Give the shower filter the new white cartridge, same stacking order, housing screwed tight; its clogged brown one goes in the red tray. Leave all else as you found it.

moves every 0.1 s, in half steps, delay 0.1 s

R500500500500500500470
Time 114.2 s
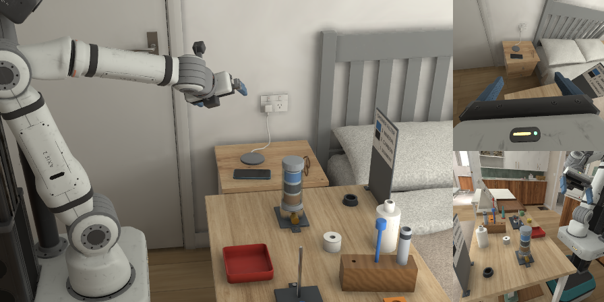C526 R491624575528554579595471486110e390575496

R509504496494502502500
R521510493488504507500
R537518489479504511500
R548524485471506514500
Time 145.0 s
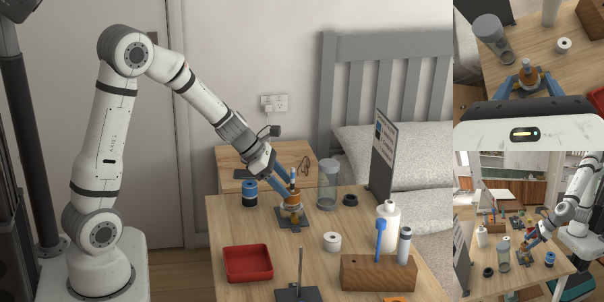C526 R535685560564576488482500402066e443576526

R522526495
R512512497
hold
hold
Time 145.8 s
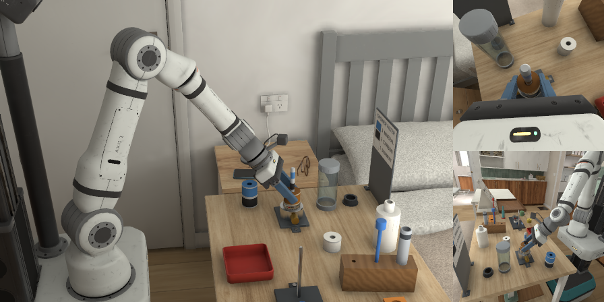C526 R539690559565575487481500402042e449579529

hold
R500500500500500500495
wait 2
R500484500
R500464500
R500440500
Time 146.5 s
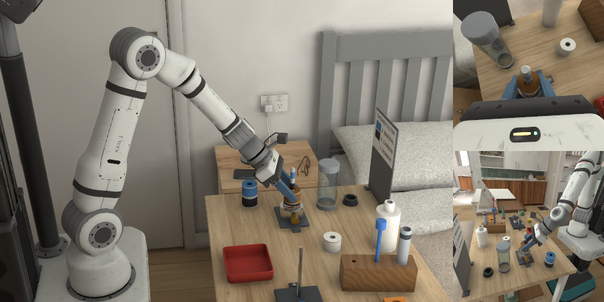C526 R539688559565575487481500402042e448579529

R499428498
R499422498
R500422500
R500422500
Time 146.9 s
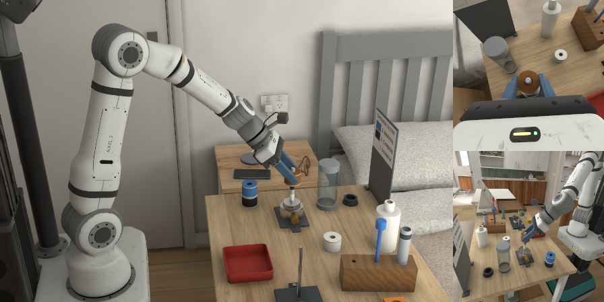C526 R539673559565575488481500402042e441575523

R499424498500502500500
R491442484500512500500
R482466468500526500500
R468490444500534500500
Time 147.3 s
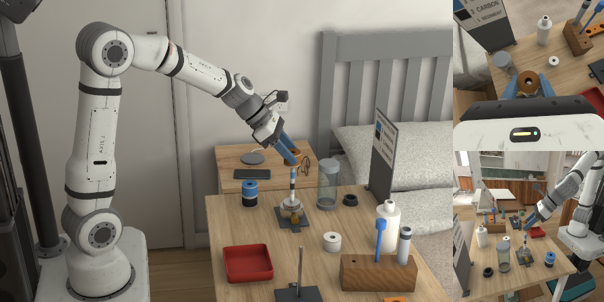C526 R538660557564575484476500403042e434573518

R456508425500536500500
R449518415500536500500
R450522417500536500500
R451524419500536500500
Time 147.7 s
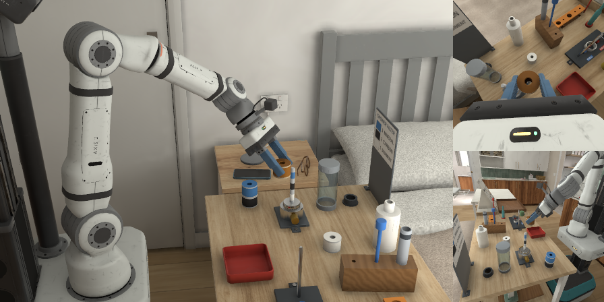C526 R529661541558575468451500413042e429572515

R450524417500536500500
R450524417500536500500
R449524419498536501500
R450522421499536503500
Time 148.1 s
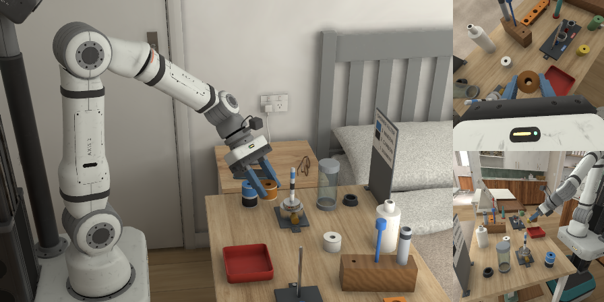C526 R518666524548575455430501428042e424571511

R451524425501536502500
R460534434500534500500
R467550447500530500500
R475570461498518501500
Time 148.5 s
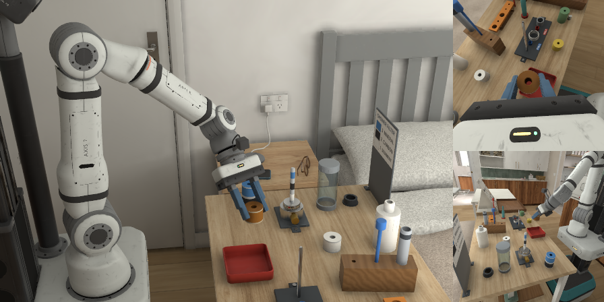C526 R509673509535575444415501448042e423571509

R483584475
R491574489
R498554496
R499528498
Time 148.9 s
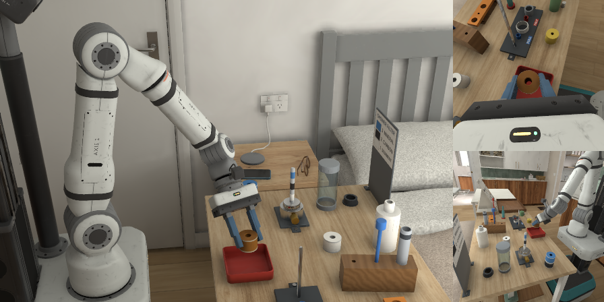C526 R506688504531575442412500452042e433572513

hold
hold
hold
hold
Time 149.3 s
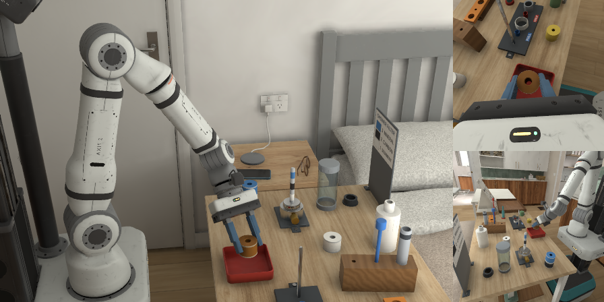C526 R506691504531575442412500452042e436573514

hold
R499518503
R497538503
R498546505
R497542503
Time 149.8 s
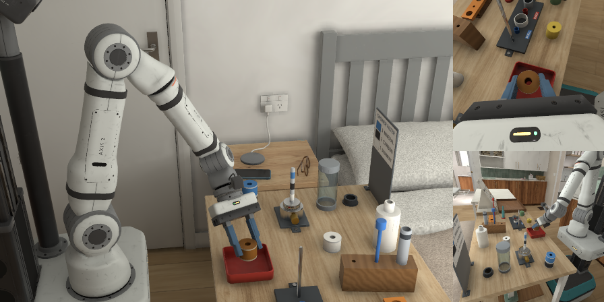C526 R505694504531575442412500452042e439574516

R498534501
R500524500502502499512
hold
R498502501500500500500
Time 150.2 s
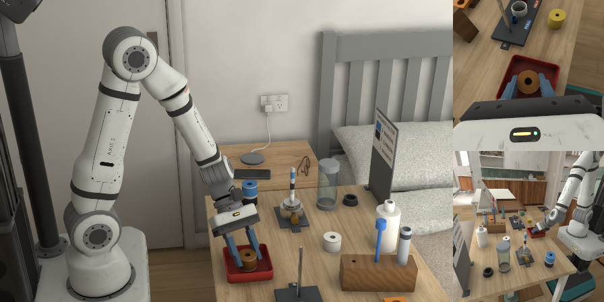C526 R505702505531575442412500453042e446576520

R500502500
hold
hold
hold
R495472509500500500508
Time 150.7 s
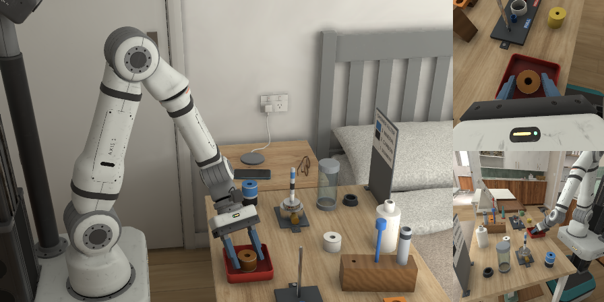C526 R505702505531575442412500453054e447576520

R494444518500498500512
R504428526500492500500
R525434533501486502500
R554456536501474502500
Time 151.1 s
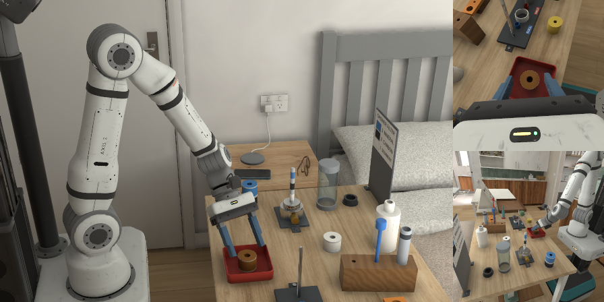C526 R505693508533575443413500451066e437573517

R576478538501464502500
R586494536501462502500
R586500536500462500500
R586500536502460499500
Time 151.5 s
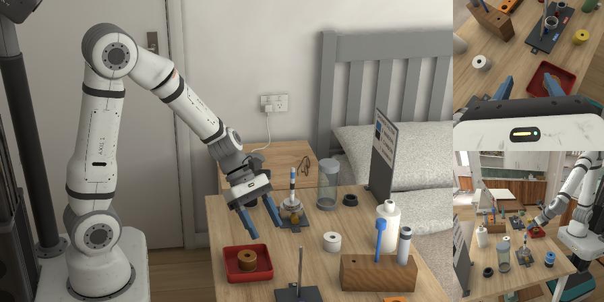C526 R519687516543576452426499432066e437573516

R589500537503460501500
R591502536503460501500
R589504537500460500500
R576510527500468500500
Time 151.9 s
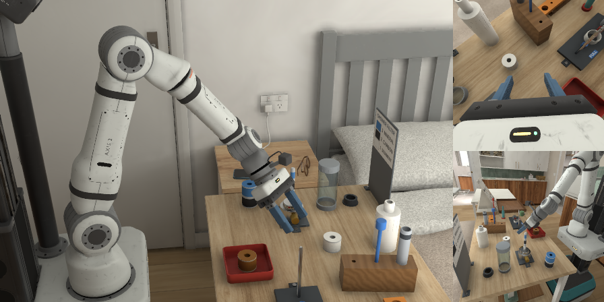C526 R538687524554577467449500414066e446576518

R560518514502476499500
R538520504502486499500
R522516500
hold
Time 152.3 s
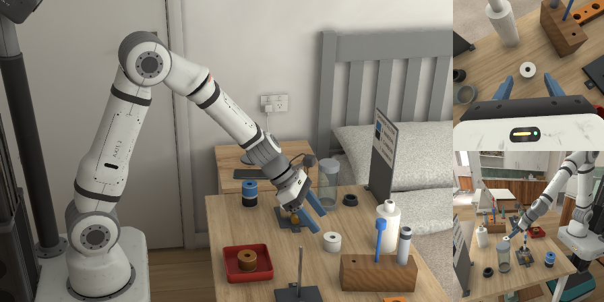C526 R551690528559578478465500406066e454579519

R502502499
hold
hold
R513518495
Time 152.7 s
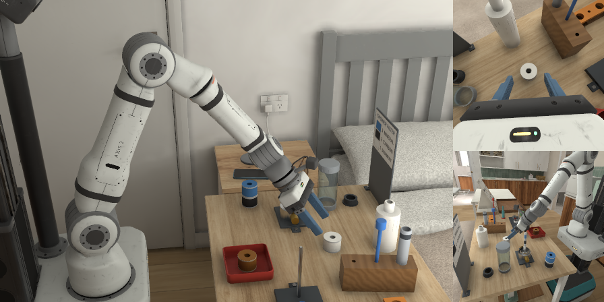C526 R552691528559577478465500406066e455579519

R524536490
R531546487
R530544488500500500487
R525536487
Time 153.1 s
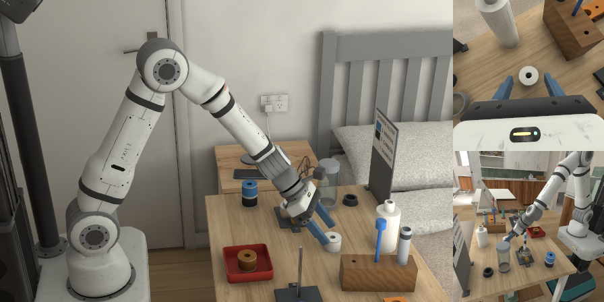C526 R557698526559578478465500406066e462583520

R520526492
R509512496
R502504499
hold
